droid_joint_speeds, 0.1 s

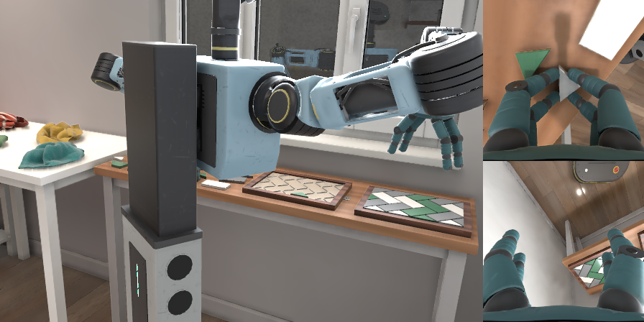R joints -10 106 28 126 114 -94 -48, 353 -311 275, 0 0 -100, 0 100 0, 112, tips 19 -66 131, 19 66 131, -19 66 131, -19 -66 131. L joints 82 125 -115 128 -107 63 -117, 203 474 16, 0 0 -100, -55 -83 0, 9, tips 19 13 130, 19 -12 131, -19 -12 131, -19 14 131. Torso joints 688. Base. Camera -443 -841 506, 52 81 -28, 84 -54 3

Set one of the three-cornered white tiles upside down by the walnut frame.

[0.00, 0.00, 0.00, 0.00, 0.00, 0.00, 0.00, 0.00, 0.000, 0.000, 0.000, 0.000, 0.000, 0.000, 0.000, 0.000, 0.000, 0.000, 0.000, 0.000, 0.03, 0.02, 0.19, 0.12, 0.10, 0.21, 0.32, 1.00, 0.000, 0.000, 0.000, 0.000, 0.000, 0.000, 0.000, 0.000, 0.000, 0.000, 0.000, 0.000, 0.000, 0.000, 0.000, 0.00]
